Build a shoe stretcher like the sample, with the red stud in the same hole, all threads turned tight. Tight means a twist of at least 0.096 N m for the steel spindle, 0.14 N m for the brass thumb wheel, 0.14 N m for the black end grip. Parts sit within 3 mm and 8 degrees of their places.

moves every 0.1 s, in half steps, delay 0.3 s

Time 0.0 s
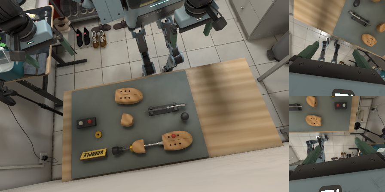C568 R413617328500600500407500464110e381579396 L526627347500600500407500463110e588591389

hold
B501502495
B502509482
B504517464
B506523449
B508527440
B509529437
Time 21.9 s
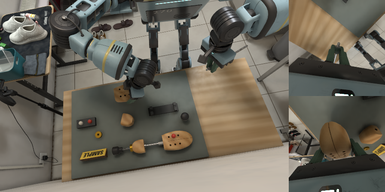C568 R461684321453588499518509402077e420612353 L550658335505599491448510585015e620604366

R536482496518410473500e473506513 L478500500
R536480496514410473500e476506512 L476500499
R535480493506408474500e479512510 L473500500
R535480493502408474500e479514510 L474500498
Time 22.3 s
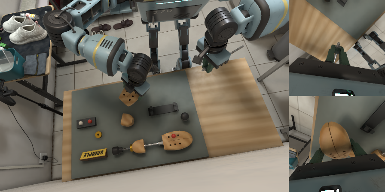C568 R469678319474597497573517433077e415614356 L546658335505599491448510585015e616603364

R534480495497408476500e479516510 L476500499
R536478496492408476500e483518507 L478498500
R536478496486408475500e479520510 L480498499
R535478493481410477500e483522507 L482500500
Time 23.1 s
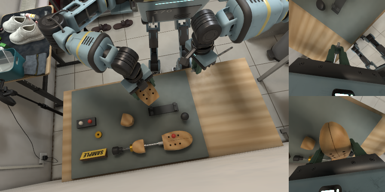C568 R485669317524597492571488569077e406621360 L535658334505599491448510585015e607603361

R534474495455418479500e488532505 L493498501
R534474495450422479500e491530504
R537478498449428481500e494524504
R539478502451438482500
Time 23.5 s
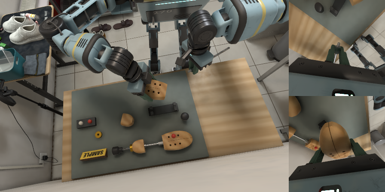C568 R492665316544589490520501598077e403626361 L533658334505599491448510585015e604602360

R542484510462454487500 L500500500
R545490518473470491500
R546492524487486495500
R544496524496496498500
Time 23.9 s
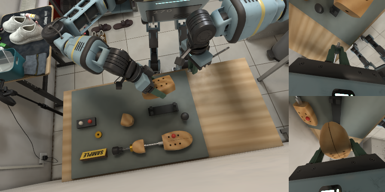C568 R501659315565575488465543583077e402632362 L532658334505599491448510585015e604601360

R533498519
R520500513
R510500507
hold
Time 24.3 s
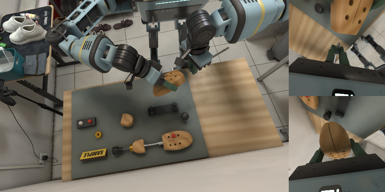C568 R509657319569571488457554572077e405633359 L532658334505599491448510585015e604601360

hold
hold
R503494499
R507492499
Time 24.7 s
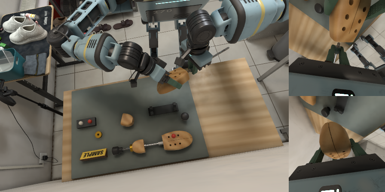C568 R514657321569571488457554572077e407633358 L532658334505599491448510585015e604601360

R513490502
R514492503
R513494505
R512498506
R510498507
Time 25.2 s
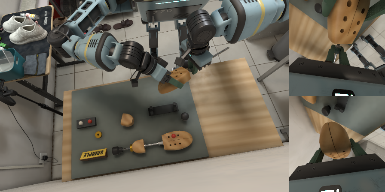C568 R515656321569571488457554572077e408632357 L532658334505599491448510585015e604601360

R506498505
hold
L500500500499500497500
L498500499490500493500
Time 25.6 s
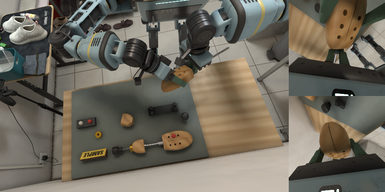C568 R518656322569571488457554572077e410632356 L532658334505599491448510585015e604601360

L499500497481500488500
L499498497478502486500
L501498498478502486500
R500500500 L498500499487500491500
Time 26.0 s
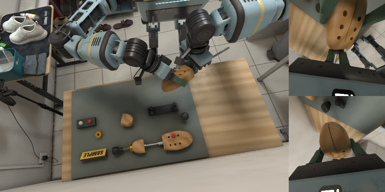C568 R518656322569571488457554572077e410632356 L533658334507599488448514585015e603601360

R498500499 L498500499
R496500498
R496498498
R496498498
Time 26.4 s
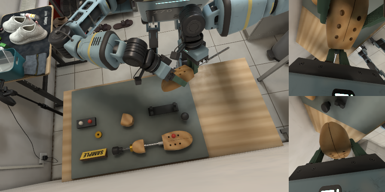C568 R518656322569571488457554572077e410632356 L533658333515595474450530581015e600597361

hold
hold
R500498500
R502500501500500500519
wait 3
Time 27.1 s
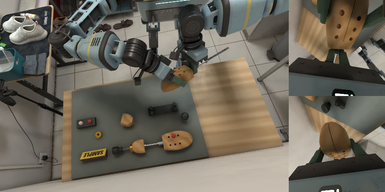C568 R518656322569571488457554572077e410632356 L533658333516595474450531581015e600597361

R502500501501500498500
R502500501504496493500
R501500503508488488500
R498500504515480479500
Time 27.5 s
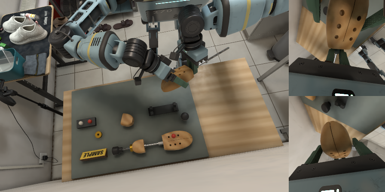C568 R518655322569571488457554572096e410632356 L533658333516595474451530582015e599597361

R500498504523474469500
R500496504527470460500
R502494505527466455500
R502494505527466455500
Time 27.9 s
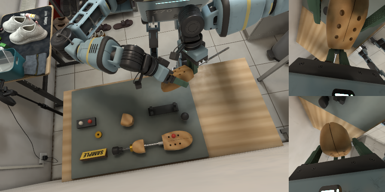C568 R518655323576565499456554572096e409637357 L533658333516595474451530581015e599597361

R502494505527466455500
R500494504525470459500
R500494504524474463500
R501494503516482472500e534530495
